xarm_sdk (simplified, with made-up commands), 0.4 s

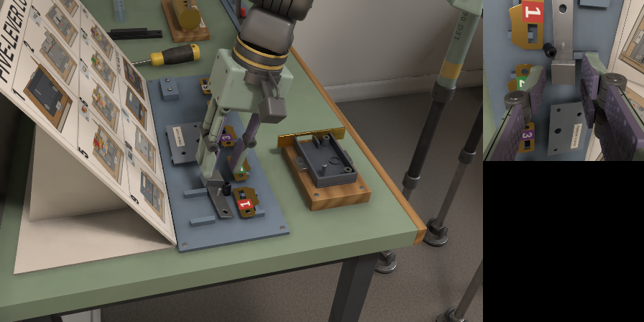R 867 37 59, 27 -10 -96, 94 -22 28, 33. Camera 1123 472 467, -43 -65 -63, -85 53 3
arm.set_servo_cartesian([866.6, 36.6, 59.1, 163.7, 1.9, 76.4])
arm.set_gripper_position(234)

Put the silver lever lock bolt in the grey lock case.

arm.set_servo_cartesian([870.4, 34.3, 46.3, 162.8, 0.4, 78.0])
